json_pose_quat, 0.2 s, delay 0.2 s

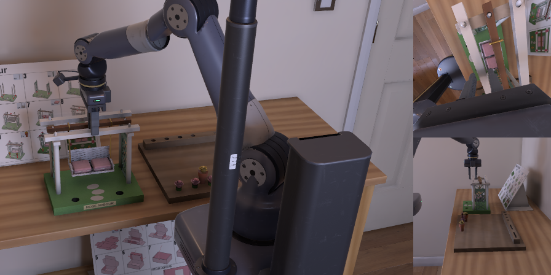R 487 298 219, 0 0 -100, 100 -1 0, 29. Base. Camera -956 584 1021, 80 -34 -49, -35 -93 8
{"arm": {"position": [0.487, 0.298, 0.219], "rotation": [0.001, -0.710, -0.705, 0.003], "gripper": 0.029}, "base": [0.000, 0.000, 0.000]}

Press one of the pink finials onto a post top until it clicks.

{"arm": {"position": [0.479, 0.272, 0.260], "rotation": [0.001, -0.789, -0.614, 0.001]}}
